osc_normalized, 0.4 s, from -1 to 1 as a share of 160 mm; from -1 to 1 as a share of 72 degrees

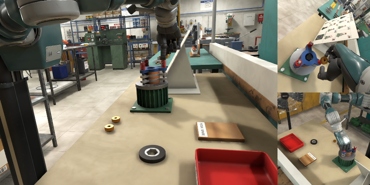R 535 -64 169, -1 -1 -100, 19 98 -1, 21, tips 16 22 106, 17 72 107, 6 44 74, -10 40 66, -21 39 59. Base. Camera 484 -772 264, -6 96 -28, 100 5 -7

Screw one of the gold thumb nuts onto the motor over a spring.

[-0.010, 0.016, 0.001, 0.005, 0.003, 0.634, 0.57, 0.000, 0.000, 0.000, 0.000, 0.000, 0.000, 0.000, 0.000, 0.000, 0.000, 0.000, 0.000, 0.000, -0.001, 0.007, 0.000, 0.000, 0.000]
